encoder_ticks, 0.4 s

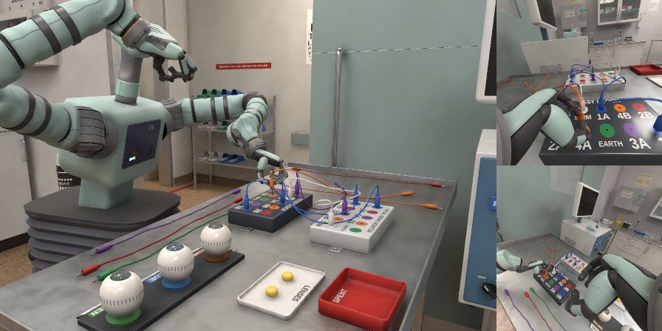R joints 112 113 -47 124 -83 89 -145, 380 -241 1191, 0 50 -87, 100 -1 0, 10, tips 14 23 90, 15 56 91, 5 36 63. L joints 104 47 -86 114 56 -64 149, 546 -57 923, 10 -63 -77, -99 -11 -4, 1, tips 15 -30 90, 16 -50 92, 6 -38 53. Torso joints 155. Base. Camera 767 -1026 1194, -28 94 -21, 96 28 0
3319,3333,1512,3455,1102,3055,401,10,14,23,90,15,56,91,5,36,63,3232,2582,1070,3341,2684,1319,3743,1,15,-30,90,16,-50,92,6,-38,53,155,0,0,2048

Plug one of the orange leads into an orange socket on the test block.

3317,3334,1509,3456,1103,3051,401,10,14,23,90,14,56,92,5,36,62,3220,2575,1065,3336,2667,1323,3747,0,16,-41,85,18,-39,85,6,-38,53,156,0,0,2048
